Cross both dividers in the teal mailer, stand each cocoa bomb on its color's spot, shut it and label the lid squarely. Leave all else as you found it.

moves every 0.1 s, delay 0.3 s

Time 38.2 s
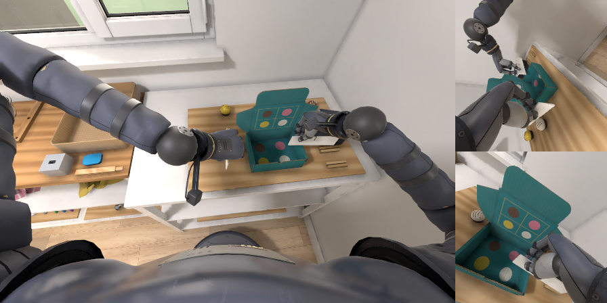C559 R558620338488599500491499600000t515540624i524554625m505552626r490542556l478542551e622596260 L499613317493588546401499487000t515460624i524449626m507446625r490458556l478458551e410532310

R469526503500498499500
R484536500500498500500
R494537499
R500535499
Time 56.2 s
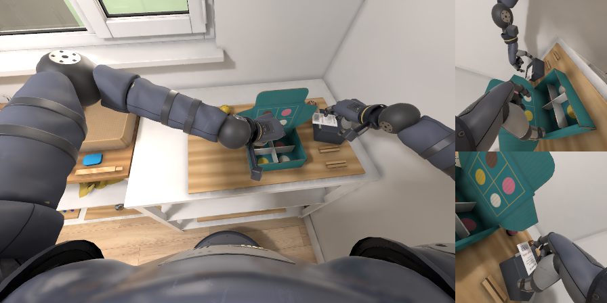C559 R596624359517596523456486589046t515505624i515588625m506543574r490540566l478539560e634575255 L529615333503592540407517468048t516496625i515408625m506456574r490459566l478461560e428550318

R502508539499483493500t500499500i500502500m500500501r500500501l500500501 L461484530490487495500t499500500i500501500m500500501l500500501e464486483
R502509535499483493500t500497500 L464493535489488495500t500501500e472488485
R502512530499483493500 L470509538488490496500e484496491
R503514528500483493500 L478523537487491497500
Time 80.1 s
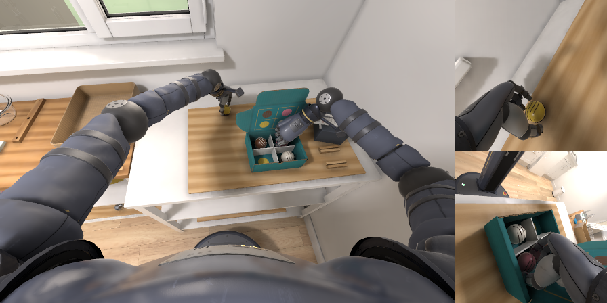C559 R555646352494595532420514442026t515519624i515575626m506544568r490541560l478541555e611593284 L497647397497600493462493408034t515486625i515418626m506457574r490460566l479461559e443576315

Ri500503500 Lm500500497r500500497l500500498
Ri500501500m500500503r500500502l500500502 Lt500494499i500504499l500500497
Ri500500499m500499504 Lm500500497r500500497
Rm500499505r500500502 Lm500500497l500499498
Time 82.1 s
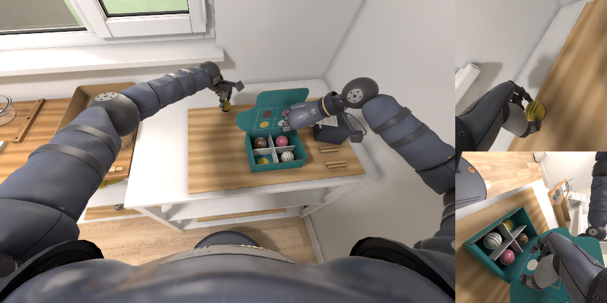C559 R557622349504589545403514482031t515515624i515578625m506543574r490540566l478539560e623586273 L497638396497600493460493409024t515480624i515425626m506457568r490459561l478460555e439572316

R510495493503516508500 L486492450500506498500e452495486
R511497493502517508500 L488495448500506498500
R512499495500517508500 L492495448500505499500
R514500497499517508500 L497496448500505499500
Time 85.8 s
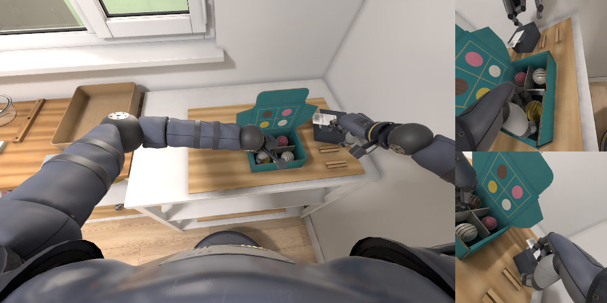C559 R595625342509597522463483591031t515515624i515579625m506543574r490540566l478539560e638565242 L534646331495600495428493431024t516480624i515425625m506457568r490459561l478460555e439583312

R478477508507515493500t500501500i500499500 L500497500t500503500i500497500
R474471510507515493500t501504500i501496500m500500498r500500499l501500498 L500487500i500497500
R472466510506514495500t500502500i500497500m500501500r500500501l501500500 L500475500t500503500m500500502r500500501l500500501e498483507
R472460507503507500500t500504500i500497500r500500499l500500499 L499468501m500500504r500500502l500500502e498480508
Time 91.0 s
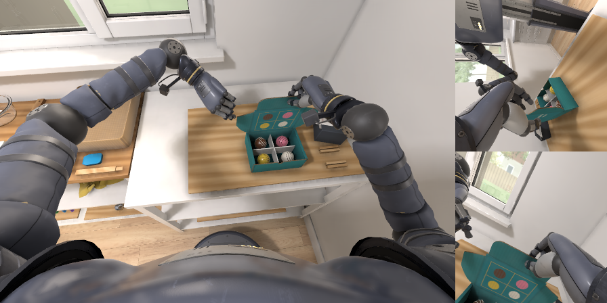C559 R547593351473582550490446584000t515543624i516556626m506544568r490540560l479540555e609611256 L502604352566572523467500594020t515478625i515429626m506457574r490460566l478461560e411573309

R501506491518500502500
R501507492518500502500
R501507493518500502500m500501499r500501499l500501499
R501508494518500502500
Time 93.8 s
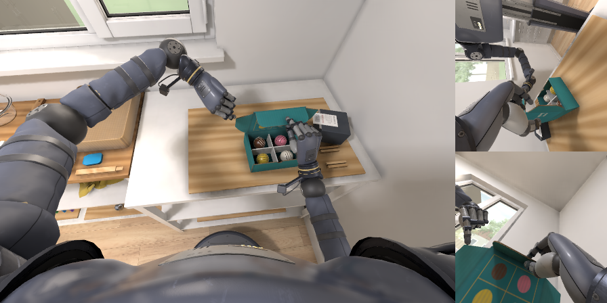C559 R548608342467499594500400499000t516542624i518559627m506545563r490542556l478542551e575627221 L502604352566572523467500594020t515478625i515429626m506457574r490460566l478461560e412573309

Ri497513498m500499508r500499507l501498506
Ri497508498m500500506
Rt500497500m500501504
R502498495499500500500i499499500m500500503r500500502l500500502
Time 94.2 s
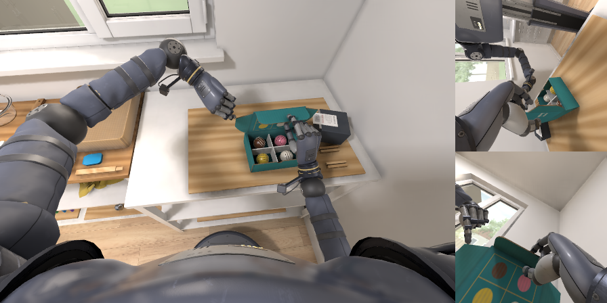C559 R548608342467499594500400499016t515527624i516574625m506543568r490541559l479540554e575627221 L502604352566572523467500594020t515478625i515429626m506457574r490460566l478461560e411573309

R505495488i500497500r500500502l500500502
R507490482i500495501
R508485479i501495501r500500502
R509481480495499501500i501495501
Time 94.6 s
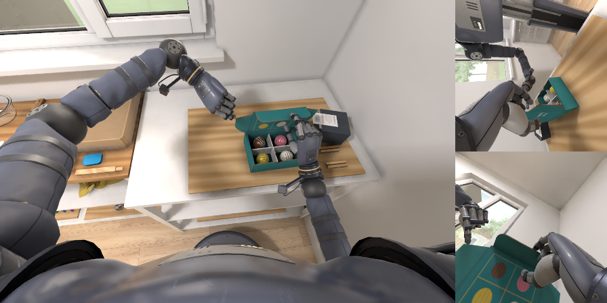C559 R549608341467500594500400500024t515522624i514579624m506543574r490541564l479539558e576626220 L502604352566572523467500594020t515478625i515429626m506457574r490460566l478461560e411573309

R511478485490498503500i501496500
R515476495486498504500i501497500
R518476506484498505500
R519477516483497505500
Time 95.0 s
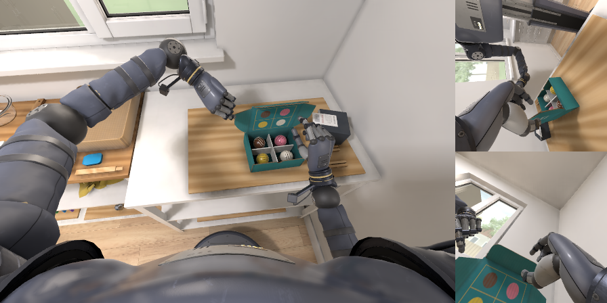C559 R552601333466505594501400506021t515522624i515574625m506543574r490541566l478539560e579623211 L502604352566572523467500594020t515478625i515429626m506457574r490460566l478461560e411573309

R520479521482497505500
R519481523482498504500
R517485522483498504500
R515489520483498504500
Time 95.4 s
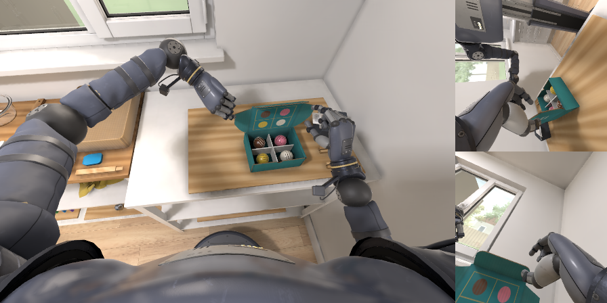C559 R560592337461525589507405530020t515522624i515572625m507543574r490541566l478539560e592617210 L502604352566572523467500594020t515478625i515429626m506457574r490460566l478461560e411573309

R513492518482499504500
R511494517482499503500
R510496516482498503500
R509499514482498503500
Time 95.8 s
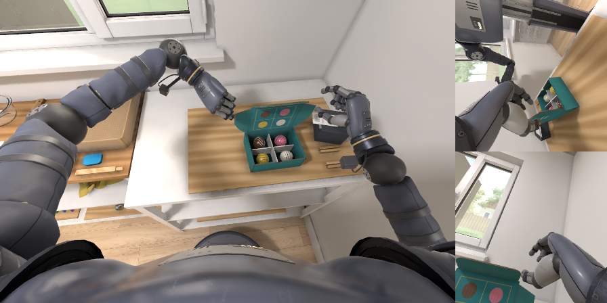C559 R567587345456545578511417554020t515522624i515572625m507543574r490541566l478539560e611609222 L502604352566572523467500594020t515478625i515429626m506457574r490460566l478461560e411573309

R508501513482498503500
R507503512482498503500
R508505512482498502500
R508509512482498502500
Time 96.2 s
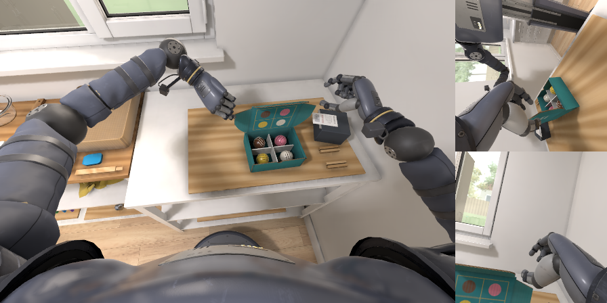C559 R570586351451562562512435575020t515522624i515572625m507543574r490541566l478539560e626594233 L502604352566572523467500594020t515478625i515429626m506457574r490460566l478461560e411573309

R509513512482499502500
R511518512482499502500
R513521511482498502500
R512523511482498502500
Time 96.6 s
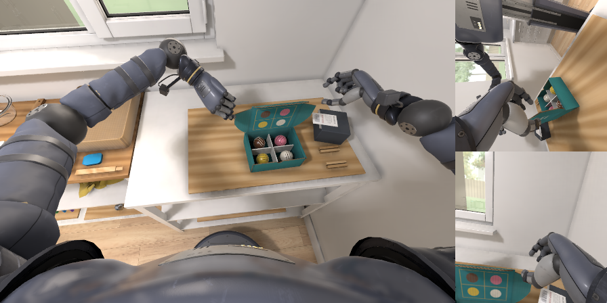C559 R573590356447574541512458590020t515522624i515572625m507543574r490541566l478539560e636574244 L502604352566572523467500594020t515478625i515429626m506457574r490460566l478461560e411573309

R511525511483497502500
R509524510485497502500
R507519508488498502500
R503511504493499501500
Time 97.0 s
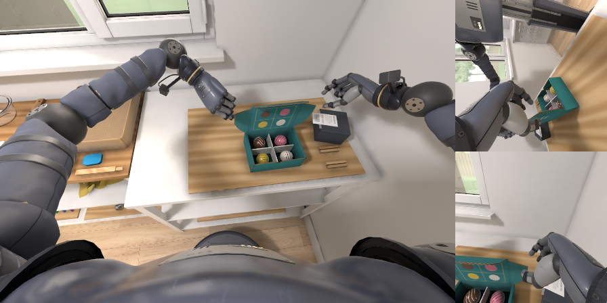C559 R579600360445581519510484598020t515522624i515572625m507543574r490541566l478539560e636570252 L502604352566572523467500594020t515478625i515429626m506457574r490460566l478461560e411573309

hold
hold
hold
hold
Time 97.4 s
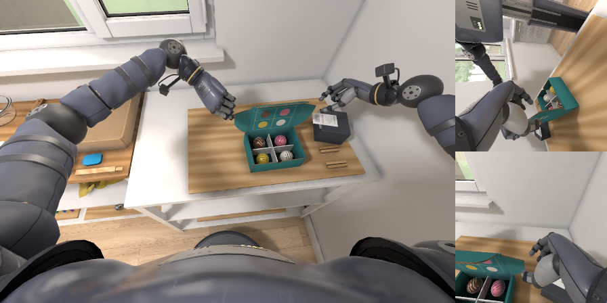C559 R581607362442581505507499600020t515522624i515572625m506543574r490541566l478539560e632576259 L502604352566572523467500594020t515478625i515429626m506457574r490460566l478461560e411573309

R496502503t500504500i500497500 L503506501500499500500t500493500i500506500
R491503505500499500500 L507511502500498501500
R489505504t500504500i500496500 L509513502t500493500i500506500
R491506503500499500500t500504500i500497500 L509512502501499500500t500495500i501506500
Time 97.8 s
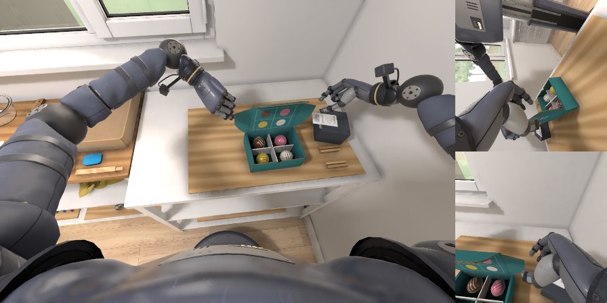C559 R581607363443582505508499600020t515522624i515571625m507543574r490541566l478539560e632577260 L502605352566572523467500594020t515478625i515429626m506457574r490460566l478461560e411573309

R492508501t500504500i500497500 L508511502501499500500t500495500i501506500
R493508500t500504500i500497500 L507509502t500495500i501506500
R494508500t500504500i500496500 L507508503t499495500i500506500
R495507501t500503500 L507507503t499495500i500506500
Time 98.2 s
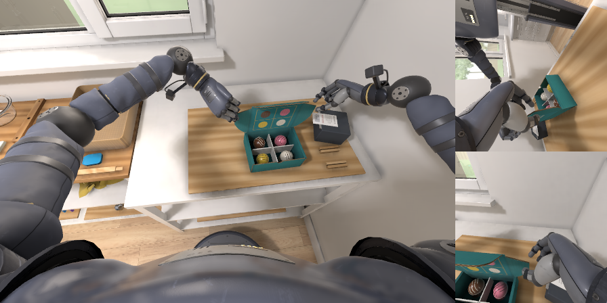C559 R577609364442582504506499600013t515528624i516567625m507543574r490541566l478539560e630579262 L505610353565572525465499594007t515469625i516437626m506457574r490460566l478461560e414575309

Rt500503500i500496500 L504504502t500494500i501506500
Rt500504500i500496500 Lt500494499i501506499
Ri500496500 L500500499t500498499i500503499
Rt499504500i500496500 Lt501491496i501510496m500500499r500500498l501500499
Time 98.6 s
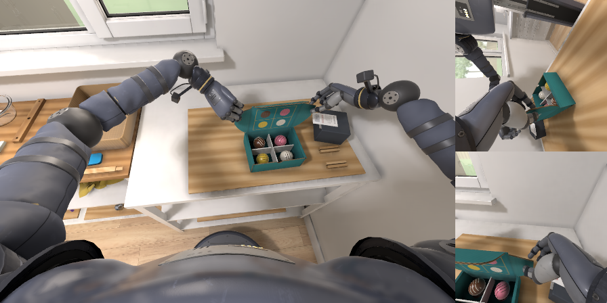C559 R574612364442582504506499600006t516532624i516563625m507543574r490541566l478539560e629582263 L508613354564572525465499593000t515463625i516444626m506457574r490460566l478461560e417577310

Rt499504500i500496500 Lt502483493i503517493m500500497r500500497l501500497
Rt500504500i501496500 Lt503478491i504521490
Rt500504500i500496500 Lm500500497r500500497l501500497
R500500499500501500500t500504500i500496500 L499500500500499500500m500500497r500500497
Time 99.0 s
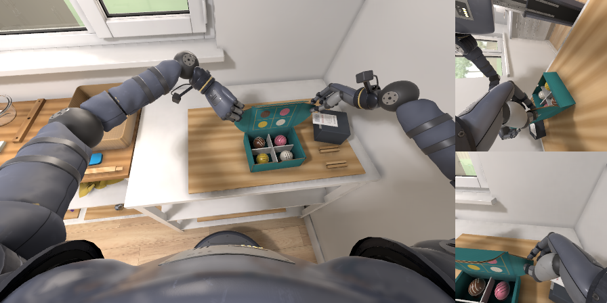C559 R574612364442582504506499600000t515536624i516559625m507543574r490541566l478539560e629582263 L509614354564572526464499593000t515461624i516447626m506457574r490460565l479461559e418577310

R500501497501507500500t500501500i500495500 L500500498501493500500m500500497r500500497l501500498
R500501495502514501500t500506497i501493497m500500499r500500499 L500500496502487500500m500500497r500500497l500500498
R499501493503517501500t502514494i503485493m500500497r500500497l501500497 L501501493503485500500e478500490
R499502492504517502500t503522491i504481490 L501502493504485500500m500500497r500499497l500500498
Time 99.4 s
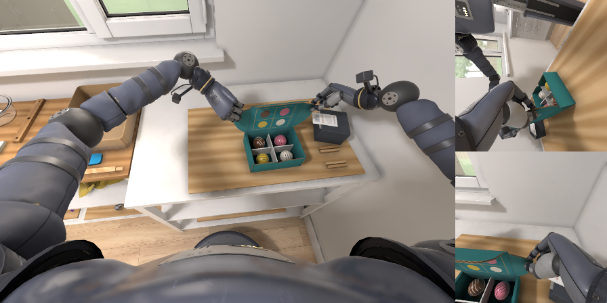C559 R574612364442582506508499600000t515540625i516555626m507543574r490541566l478539560e629582263 L509614354564572527463499593000t515460624i517448625m506457570r490460562l479461556e417577310

R500501492504517503500t503520492m500500497r500500497 L501502493504485500500
R500501492504517504500m500500497r500500497l501500497 L502502492505485499500i503519491m500500497r500499498l500499498
R500502492505517505500m500500497 L502502492506485499500
R500502491506516506500m500500497r500500497 L502503491507486499500
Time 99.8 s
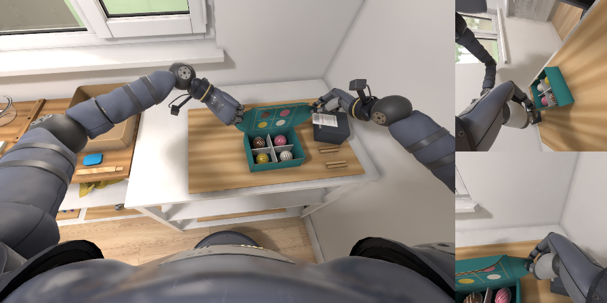C559 R575613362444579523532494595000t514542623i516554625m507543571r490541563l479539557e631581257 L509614352556570543444494582000t514460624i517448625m507457566r490460559l479461553e409578306

R500502490506516506500m500500497r500500497l500500498e488525481 L502503491508486499500t505479491m500499499r500499499l500499499
R499503490506516506500e484529482 L503503491508486499500
R499503491506516506500t506518492m500500497r500501497l500501498 L504503491507486499500
R498503491505516506500 L505504491507486499500m500499499r499498499l500499500
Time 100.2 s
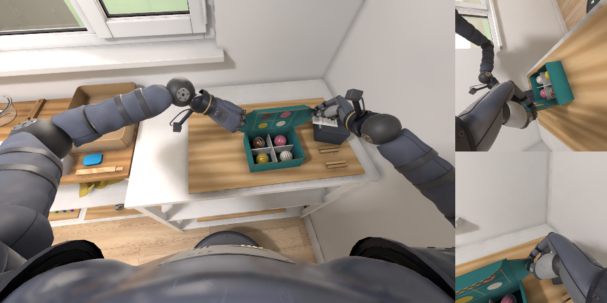C559 R575613359446573543554491584000t513542623i516554625m507543568r490540560l479539554e629589249 L510615349546565560427488568000t514460624i518448625m507457564r490459557l478460552e403577302

R497503491504516506500 L505503491507485499500
R495503490504516506500m500501498r500501499l500501499 L506503492508485500500
R494502490505517506500 L508503493508484500500
R493502490504517506500 L509503493507483499500
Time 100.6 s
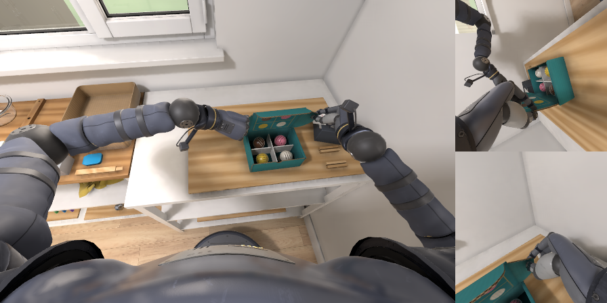C559 R575614355452564560573491568000t512542623i516554625m507544565r490541557l479540552e620602242 L511615345533557575415484550000t514461624i518448625m506455563r490458556l478458551e400579300

R491503490503516506500t508517493m500501499r499501499l500501500e462526494 L511503493507483499500
R489502491503515507500e462523496 L512503494508483500500e531533489
R486503490503514507500e460521497 L515503494510484502500
R482503490502513507500e460519498 L519504494511485503500
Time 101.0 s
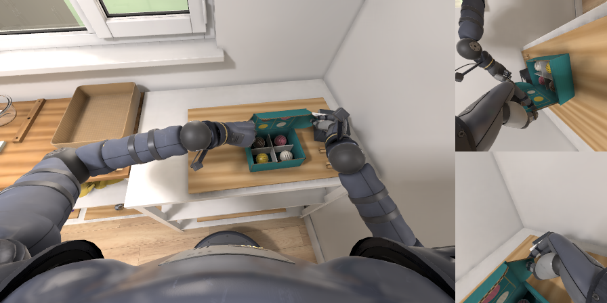C559 R573615351464556574588495547000t512543623i516555625m507545563r490542557l478541551e605616236 L514616342515549586406481528000t515461624i518448625m506455562r490457556l478458551e407594295

R479502492502511507500e463515500 L521505496511487505500
R480501494502508506500 L520505497510490507500
R486501498501504504500 L514504499506495505500
hold
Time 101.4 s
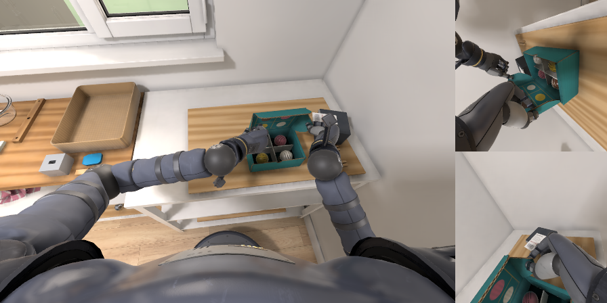C559 R568616347475550583596503527000t514542623i516554625m507545562r490543556l478542551e589624234 L520617340494537593403476503000t517461624i518448625m506455562r490457556l478458551e421607291

L502502499
hold
hold
R497504495502498501500 L504508494504499504500
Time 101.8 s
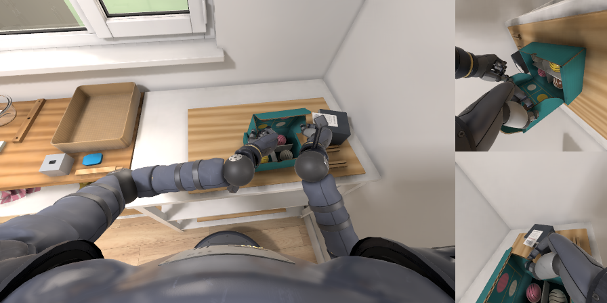C559 R565616346478548585598508520000t516542623i516554625m507545562r490543556l478542551e580627234 L524617340485529595404472494000t518461624i518448625m506455562r490457556l478458551e432611290

R498508490504498502500 L506514489509498506500
R499510487505498502500 L506516487511497506500
R500510487505498502500 L506517488511497505500
R501511489504497501500 L505517489510497505500
R502512490504497500500 L504518490509496504500
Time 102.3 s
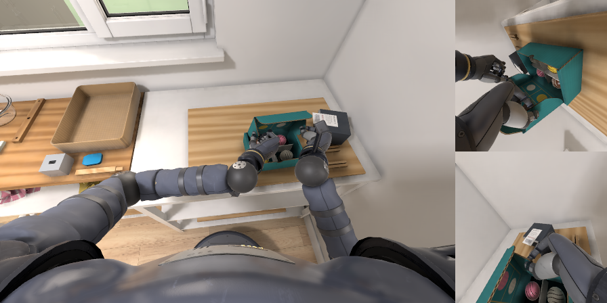C559 R565618343477546586597509521000t516541624i516554625m507545562r490543556l478542551e580627229 L525619338482522596405469490000t518461624i518448625m506455562r490457556l478458551e434613288

R503513491505497499500e510491479 L502518491509496503500
R502513492505496499500e509491481 L500518492510497504500
R503513494505496498500e506492483 L499519493510498506500
R504512495505497497500 L498518494509499506500t499478491
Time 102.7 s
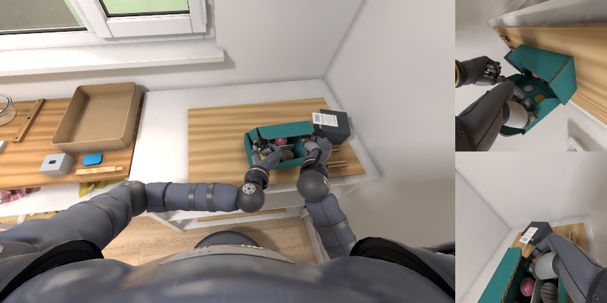C559 R566623338475540588597509524000t516541624i516554625m507545562r490543556l478542551e582624219 L526624334476506597408467479000t518461624i518448625m506455562r490457556l478458551e438617283

R502508497503498498500 L498513496505500504500
L499507498
R500500500500499500500 L500504499500500502500
hold
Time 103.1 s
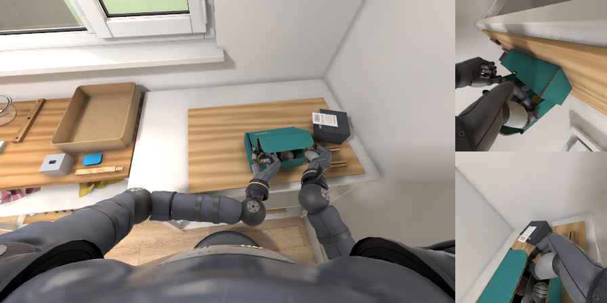C559 R567628336472534590596504529000t516541624i516553625m507545562r490543556l478542551e584621211 L525629331473490596411465471000t518461624i518448625m506455562r490457556l478458551e439619279

hold
Rt503514494i503486494
Rt501505498i501495498
Rt500499500i499501500
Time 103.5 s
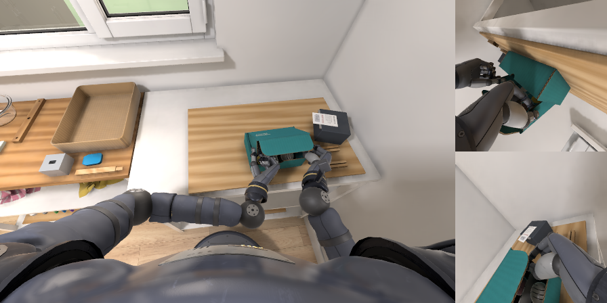C559 R568629335471533590595503530000t516541624i516553625m507545562r490543556l478542551e585620210 L525630330473487595411465470000t518461624i518448625m506455562r490457556l478458551e439619279

Rt500498500i499502500
Rt500497500i499502500
Rt500495500i500502499
Rt500487500i499512499m500499505r500500503l501498502
Rt500482500i499521499m500500505r500499504l500499503
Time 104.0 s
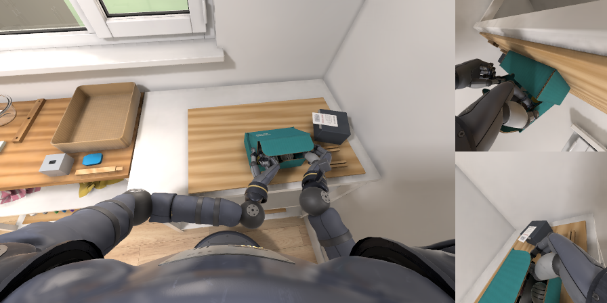C559 R568629335471533590595503530000t515539624i516557625m507545562r490543556l478542551e585620210 L525630330473487595411465470000t518461624i518448625m506455562r490457556l478458551e439619279

Ri499516500m500500505r500498507l501498506
Rt500491501i500506501m499500506
Rr500501503l500500503
R500500500m500499505r500500502l500500502 Lt498478491i502518492
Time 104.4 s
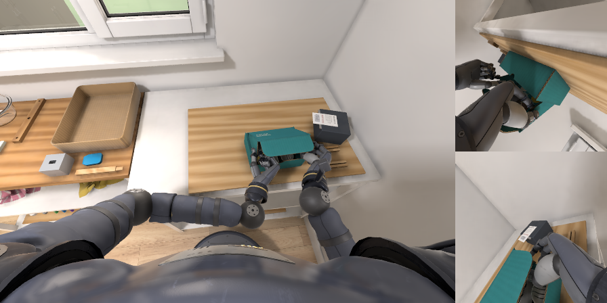C559 R567629335471533590595503530020t515524624i515573625m507545567r490542559l478540554e585620210 L525631330473487595411464470000t518461624i518448625m506455562r490457556l478458551e439619279

R500500499r500500502l500500502
R503497493
R506495486r500499501
R510494479
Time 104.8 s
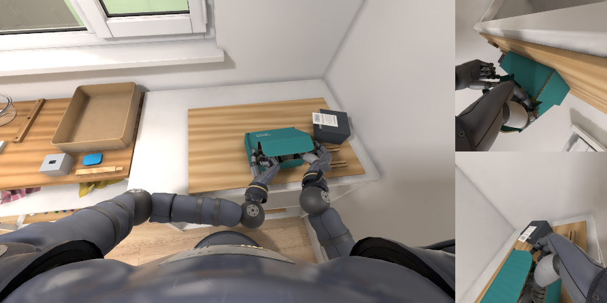C559 R567629335471533590595503530026t515518625i515575626m506544573r490541564l478539558e585620210 L525631330473487595411464470000t517461624i518447625m506455562r490457556l478458551e439619279

R514494476500499499500e515480475
R515494481499494495500
R514493491497489492500
R514492504496486491500
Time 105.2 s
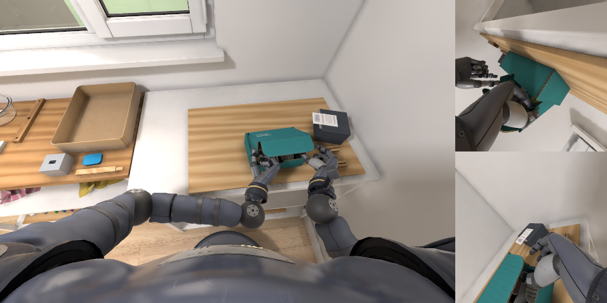C559 R571627328471533590595503530026t515518625i515575626m506544574r490540566l478539559e587617205 L525631330473487595411464470000t517461624i518447626m506455562r490457556l478458551e439620279

R514492515496485490500
R513490525496485490500e555470535
R510489531496485490500e554466545
R507487534495485490500
